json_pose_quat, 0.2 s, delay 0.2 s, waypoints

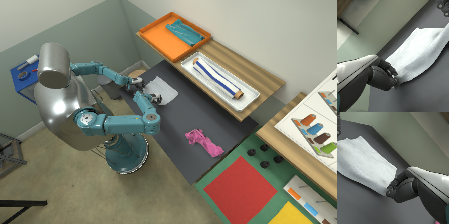R 474 -128 68, 2 0 -100, 100 2 2, 0, tips 17 42 123, 22 55 125, 4 50 123. L 465 101 48, 9 1 -100, -100 -1 -9, 0, tips 18 -43 122, 24 -58 125, 5 -55 124. Base. Camera 250 -797 1073, 20 47 -86, 80 -59 -13
{"right": {"position": [0.474, -0.128, 0.068], "rotation": [0.007, 0.700, 0.715, 0.008], "gripper": 0.000, "thumb": [0.017, 0.042, 0.123], "index": [0.022, 0.055, 0.125], "middle": [0.004, 0.050, 0.123]}, "left": {"position": [0.465, 0.101, 0.048], "rotation": [0.035, -0.711, 0.702, -0.031], "gripper": 0.000, "thumb": [0.018, -0.043, 0.122], "index": [0.024, -0.058, 0.125], "middle": [0.005, -0.055, 0.124]}, "base": [0.000, 0.000, 0.000]}

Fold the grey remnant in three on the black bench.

{"right": {"position": [0.494, -0.126, 0.082], "rotation": [0.005, 0.708, 0.707, 0.005], "thumb": [0.019, 0.069, 0.109], "index": [0.020, 0.036, 0.116], "middle": [0.004, 0.046, 0.120]}, "left": {"position": [0.481, 0.102, 0.056], "rotation": [0.036, -0.706, 0.707, -0.034], "thumb": [0.019, -0.068, 0.110], "index": [0.020, -0.039, 0.117], "middle": [0.005, -0.047, 0.120]}, "base": [-0.001, 0.000, 0.000]}
